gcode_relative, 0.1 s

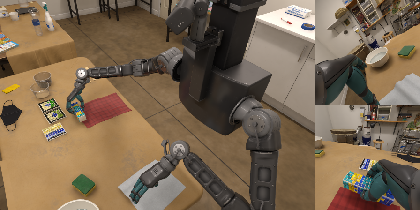R 426 -612 62, 1 50 -87, 100 -3 -1, 38, tips 15 21 125, 21 74 125, 4 74 125, -13 73 121. L 412 85 162, 26 0 -97, -97 0 -26, 96, tips 15 12 123, 21 -106 124, 4 -106 125, -13 -107 122. Base. Camera 670 470 1019, -46 -59 -66, -81 59 4

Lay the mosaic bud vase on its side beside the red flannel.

T1 G91 G1 X0.2 Y0.3 Z-6.7 A0.0 B0.0 C0.0 S22.6
